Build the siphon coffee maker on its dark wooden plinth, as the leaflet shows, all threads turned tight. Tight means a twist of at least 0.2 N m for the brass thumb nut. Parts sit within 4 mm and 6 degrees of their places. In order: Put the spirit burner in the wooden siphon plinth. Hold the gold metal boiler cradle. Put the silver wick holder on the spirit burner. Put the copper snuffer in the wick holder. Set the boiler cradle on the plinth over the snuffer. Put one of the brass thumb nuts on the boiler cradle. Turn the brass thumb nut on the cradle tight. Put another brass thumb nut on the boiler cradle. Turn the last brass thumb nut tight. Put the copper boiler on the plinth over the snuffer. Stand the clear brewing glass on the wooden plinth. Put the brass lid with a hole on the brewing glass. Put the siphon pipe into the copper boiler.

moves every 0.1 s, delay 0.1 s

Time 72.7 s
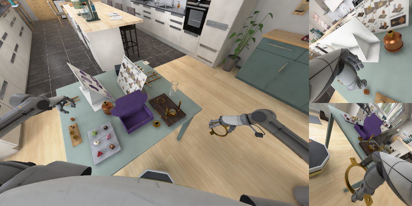C550 R608657326500600500408500540097t509495634i526608636m507609635r489547560e644590234 L348646359500600500483500402038t514476634i525423635m506422635r489456571e349577248

Rt499525502m501487501 L469531497
Rt499525502 L479525497
Rt498525502 L488516498
Rt498525502 L495507499
Rt498525502m500486500
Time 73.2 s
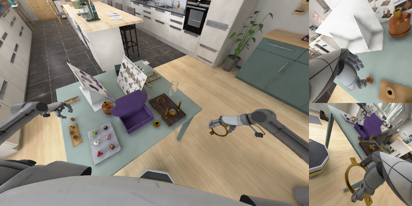C551 R608657325500600500408500540097t509495634i526608636m508609636r489547560e644590234 L336659358500600500483500401038t514476634i525423635m506422635r489456571e352584253

Rt499525502
Rt499525502
Rt499525502
Rt499525502
Rt499525502
Rt499525502 L501498498
Rt499525502
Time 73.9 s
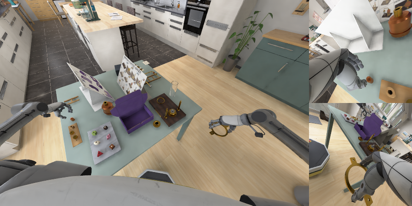C551 R608657325500600500408500540097t509495634i526608636m507609636r489547560e644590234 L336659358500600500483500401038t514476634i525423635m506422635r489456571e352584253

Rt499525502 L501499499
Rt499525502
Rt499525502 Lm500499500
Rt499525502 L500503499t500497500i500503500m500503500
Rt499525502 L499510498t501496500i500504500
Rt499525502 L498516497m500504500
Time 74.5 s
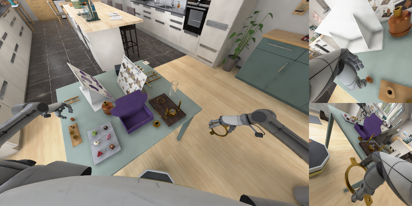C550 R608657326500600500408500540097t509495634i526608636m507609636r489547560e644590234 L336661358500600500483500401035t514475634i525424635m506423635r489456571e352584253

Rt499525502 L498520498t500497500m501500500
Rt499525502 L499521498500500500500t501491498i500504499m500503499r500500497
Rt499525502 L500520499t500501500i501500500m500499500r500501500
Rt499525502 L501517499t500495499i500503500m500503500r500500499
Rt499525502 L500514499t499504501i500498500m500500501r500500502
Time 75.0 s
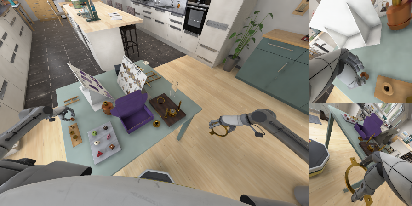C551 R608657326500600500408500540097t509495634i526608636m507609636r489547560e644590234 L335671358500600500483500401027t515469633i526428635m507426634r489457570e355590255

Rt499525502 L500509498i500498500
Rt499525502 Lr500500501
Rt499525502
Rt499525502 Lt500499500i500501500m500502500
Rt499525502 Lt501496500i500504500m500505500
Rt499525502
